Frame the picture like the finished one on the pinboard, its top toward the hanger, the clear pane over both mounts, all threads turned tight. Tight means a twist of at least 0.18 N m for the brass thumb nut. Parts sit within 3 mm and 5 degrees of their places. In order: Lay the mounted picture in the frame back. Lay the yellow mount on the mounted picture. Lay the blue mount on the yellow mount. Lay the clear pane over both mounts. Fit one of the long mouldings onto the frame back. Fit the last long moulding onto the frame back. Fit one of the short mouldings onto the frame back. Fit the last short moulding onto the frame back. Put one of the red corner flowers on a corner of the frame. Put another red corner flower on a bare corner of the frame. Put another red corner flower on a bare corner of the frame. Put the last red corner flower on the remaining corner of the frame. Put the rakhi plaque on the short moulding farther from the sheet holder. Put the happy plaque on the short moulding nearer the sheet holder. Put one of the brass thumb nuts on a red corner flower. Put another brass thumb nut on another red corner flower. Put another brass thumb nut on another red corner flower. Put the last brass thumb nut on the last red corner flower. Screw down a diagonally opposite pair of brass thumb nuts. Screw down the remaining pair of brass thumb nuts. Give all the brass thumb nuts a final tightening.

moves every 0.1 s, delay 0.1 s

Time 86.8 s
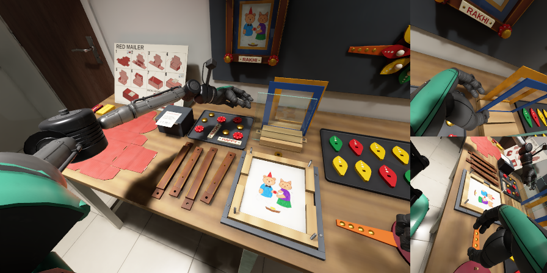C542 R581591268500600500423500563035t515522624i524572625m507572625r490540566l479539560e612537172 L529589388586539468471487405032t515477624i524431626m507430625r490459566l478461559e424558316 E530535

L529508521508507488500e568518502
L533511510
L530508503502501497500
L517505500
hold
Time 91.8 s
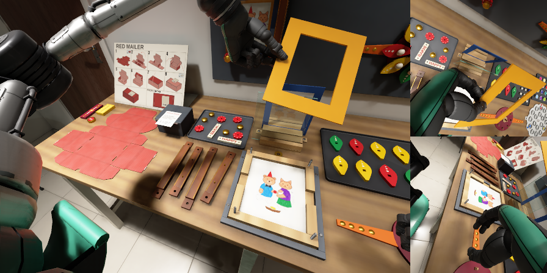C542 R581591268500600500423500563035t515522624i524572625m507572625r490540566l479539560e612537172 L532538342576543452501425434000t516459624i523447625m509448625r490457556l478458551e421525317 E530535

L487561472482497512500
L488561474483497511500
L488561474484497511500e495514499
L489560475484497511500e499511500
L490558477486497510500
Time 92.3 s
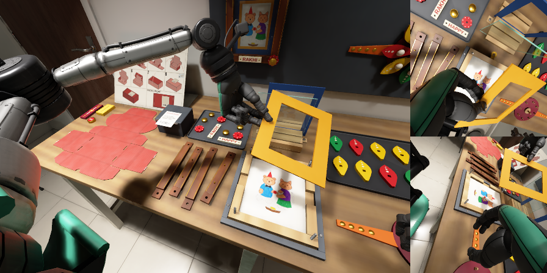C542 R581591268500600500423500563035t515522624i524572625m507572625r490540566l479539560e612537172 L525568328571542443521411459000t516459624i523447625m509448625r490457556l478458551e416532316 E530535

L491555481488498509500
L494546489493499505500
L498533496497499502500
L500517499
hold
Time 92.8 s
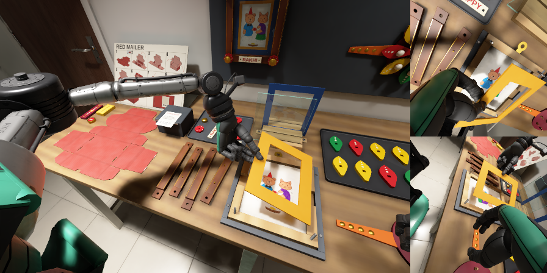C542 R581592268500600500423500563035t515522624i524572625m507572625r490540566l479539560e612537172 L522591321569541440531409474000t516459624i523447625m509448625r490457556l478458551e417539316 E530535

hold
Lt501472486i497514493m496514492
hold
L498506501502500500500
L497514501504500500500
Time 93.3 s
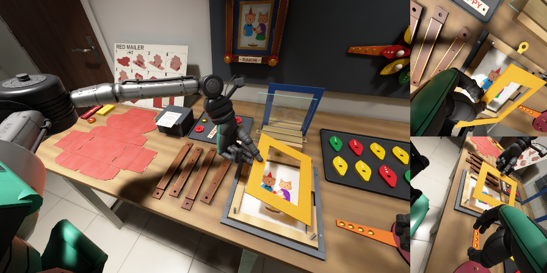C542 R581592268500600500423500563035t515522624i524572625m507572625r490540566l479539560e612537172 L522592321569541440531409473000t516459624i523447625m508448625r490457556l478458551e417540316 E530535

L496520501504500500500
L498519500
L499514500
L500507500
L501503497
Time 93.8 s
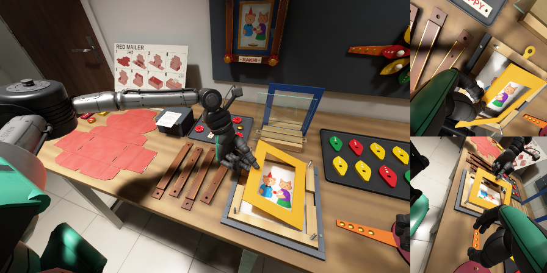C542 R581592268500600500423500563035t515522624i524572625m507572625r490540566l479539560e612537172 L522600322569543442531410469000t516459624i523447625m508448625r490457556l478458551e416542316 E530535

L503501494
L502503494499499502500
L500505498497498504500
L499507500495497506500
L498507501494496506500
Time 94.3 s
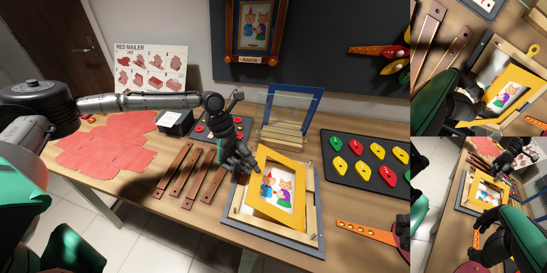C542 R581592268500600500423500563035t515522624i524572625m507572625r490540566l479539560e612537173 L522602320568544442535410472000t516459624i523447625m508448625r490457556l478458551e417542317 E530535

L499505500496497504500
hold
L500500500
hold
hold
L500502501501501505500t500475489i498511496m497513493
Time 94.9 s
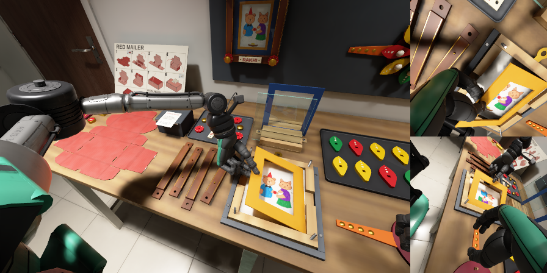C542 R581592268500600500423500563035t515522624i524572625m507572625r490540566l479539560e612537172 L522603320568545442540411478000t516459624i523447625m508448625r490457556l478458551e419543317 E530535

L500505502503501509500t500480491i498509496m497511494e514492506
L500507502505502513500t499483493i498508497m497510495e520491508
L500508502506501515500t499485494i498507497m498509495
L500507501506501516500t499487496m499509496
L501506500506501517500t500489496i499506498m499508496
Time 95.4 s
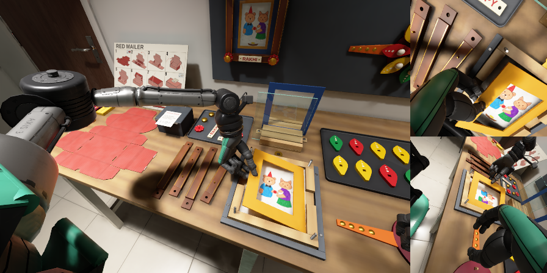C542 R581591268500600500423500563035t515522624i524572625m507572625r490540566l479539560e612537172 L521607321557560444555421471000t515459623i524446625m506446626r490457556l478458551e426540320 E530535

L501506500507501517500t500490496m499509495
L502507500507500516500
L501506499506500514500t500491497
L501505499504500512500
L501503499503500508500t501491498i498507498m499509495
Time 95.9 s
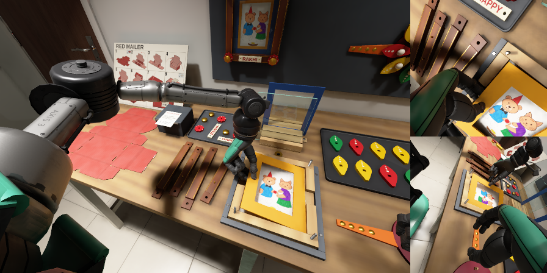C542 R581591268500600500423500563035t515522624i524572625m507572625r490540566l479539560e612537172 L521610322539578451572441464001t514460624i525444626m507444627r490457556l478458551e438537322 E530535

hold
Lt503492498
hold
Li498510496
Lt502496499i499505498m500506497
L500500499501501503500t499500500i500499500m500500501
L500500499502501504500t500501500m500499500
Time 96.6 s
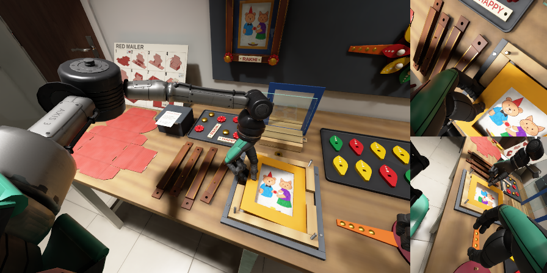C542 R581591268500600500423500563035t515522624i524572625m507572625r490540566l479539560e612537172 L521611322536580452575445463002t513460624i525442627m506443627r490457556l478458551e442537323 E530535

L501499500502500504500t500502500i499499500m500499499
L501499500502500504500t500503500i499499499m500499498
L501499499502500504500t500504501i499498500m499498499
L501499499502500504500t501511500i500492499m499493498r500502504l500501503
L501499499501500504500t502518500i499489499m499487498r500501504
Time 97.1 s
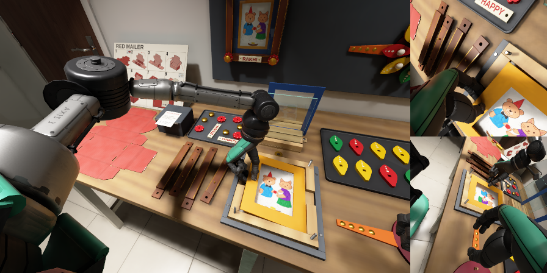C542 R581591268500600500423500563035t515522624i524572625m507572625r490540566l479539560e612537172 L521611322530584454578451462009t513462624i524439627m506439628r490457556l478458551e445536323 E530535

L500499500501500504500t502517500i500492499m500489497r500502507l501502506
L500499500502500503500t501507500i500497499m501496499r500500504l500501503
L498497501502500503500t500500501m501502500r500500503l500500503
L492492502i500501500r500500502l500500502
L487483506500500500500t500498500r500500502e487490500
